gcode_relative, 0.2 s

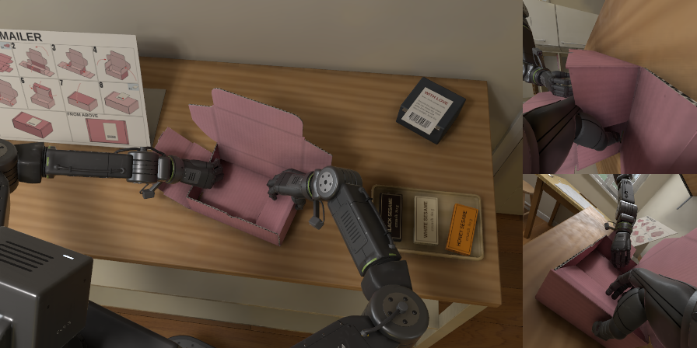R 529 -101 56, 1 10 -99, 5 99 10, 45, tips 13 9 104, 17 66 105, 3 68 105, -11 65 102, -23 67 91. L 543 102 19, 69 0 -73, 5 100 5, 0, tips 13 -32 105, 19 -44 106, 4 -43 104, -10 -42 102, -23 -42 91. Base. Camera 95 -316 1140, 39 24 -89, 42 -91 -6

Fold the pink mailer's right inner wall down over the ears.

T1 G91 G1 X-0.4 Y-2.2 Z-9.0 A-2.9 B0.2 C1.4 S37.8
T1 M100 (thumb) 0.1 6.0 0.0
T1 M100 (index) 0.0 6.4 -0.4
T1 M100 (middle) -0.1 -0.8 -0.1
T1 M100 (ring) 0.0 4.7 0.1
T1 M100 (little) 0.0 1.3 0.0
T2 G91 G1 X0.0 Y0.3 Z0.0
